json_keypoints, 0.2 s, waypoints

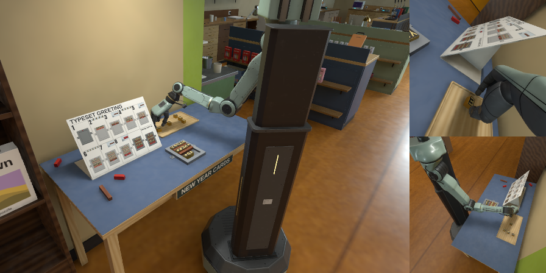R 361 547 51, 16 14 -98, -47 88 5, 18, tips 19 30 148, 21 82 150, 8 52 90, -13 49 80. Base. Camera -1082 460 835, 85 -12 -51, -11 -99 4
{"arm": {"points": [342.2, 530.7, 168.0, 370.4, 530.5, 49.8, 352.5, 563.8, 51.5], "thumb": [18.9, 30.0, 148.5], "index": [20.5, 81.7, 150.0], "middle": [7.7, 52.0, 89.7], "ring": [-13.2, 48.5, 79.7]}, "base": [0.0, 0.0, 0.000]}

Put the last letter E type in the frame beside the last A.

{"arm": {"points": [341.3, 531.4, 165.8, 369.4, 530.9, 47.6, 351.6, 564.2, 49.3], "thumb": [19.1, 30.3, 148.1], "index": [20.3, 81.3, 149.9], "middle": [7.4, 52.5, 89.2], "ring": [-13.2, 48.5, 79.8]}, "base": [-0.2, -0.1, 0.000]}
